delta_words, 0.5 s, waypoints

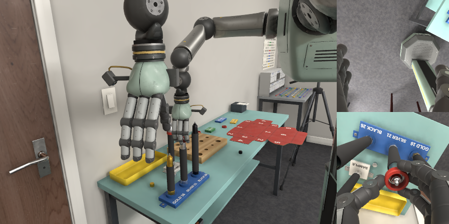R 44 330 827, 1 100 0, -27 0 -96, 30, tips 0 -19 143, 23 15 144, 0 29 147, -23 13 144. L -35 157 408, 0 100 0, 32 0 95, 126, tips 0 76 145, 23 -74 147, 0 -74 147, -23 -74 147. Base. Camera 524, -1 26 97, 100 4 0

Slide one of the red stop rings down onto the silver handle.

R right 1 down 15 away 1 tipnear 4 tipleft 1 close 15t500518493i500493498m500474492r500496499 L right 0 tipaway 0 B500500500
